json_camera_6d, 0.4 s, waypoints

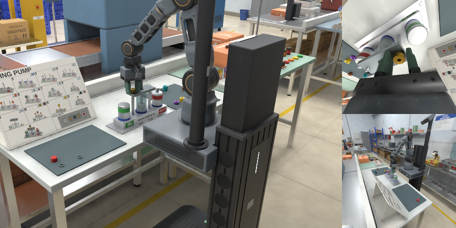R -168 -108 1563, -4 90 43, -87 18 -47, 34. Base. Camera 730, 4 -90 -43
{"arm": {"position": [-0.168, -0.108, 1.563], "rotation": [0.499, 0.386, -0.776, -0.866, 0.182, -0.466], "gripper": 0.034}, "base": [0.000, 0.000, 0.000]}

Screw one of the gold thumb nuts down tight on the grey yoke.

{"arm": {"position": [-0.168, -0.108, 1.563], "rotation": [0.728, 0.316, -0.608, -0.684, 0.286, -0.670], "gripper": 0.014}, "base": [0.000, 0.000, 0.000]}
